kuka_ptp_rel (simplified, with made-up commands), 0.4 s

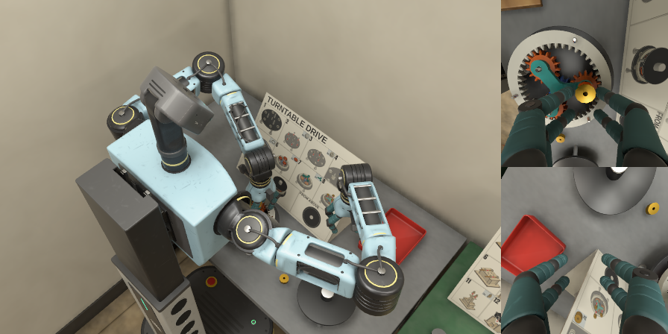R joints 117 80 -123 130 -91 82 94, 363 -296 150, 0 0 -100, -71 70 0, 46, tips 19 -31 131, 19 31 131, -19 31 131, -19 -31 131. L joints 96 2 -107 115 89 -73 -74, 263 -61 107, 0 0 -100, 99 -10 0, 29, tips 19 22 131, 19 -23 131, -19 -22 131, -19 22 131. Torso joints 669. Base. Camera -288 -620 1310, 42 45 -79, 70 -71 -4

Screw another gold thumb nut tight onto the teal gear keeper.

R: PTP_REL {A1 0.87, A2 -0.03, A3 -0.75, A4 0.02, A5 0.19, A6 -0.02, A7 -0.04}
R: GRIP(45.9)
L: PTP_REL {A1 -0.50, A2 2.26, A3 0.25, A4 -0.46, A5 -0.09, A6 -0.78, A7 47.89}
L: GRIP(28.8)
SET_torso({t1 -0.8})
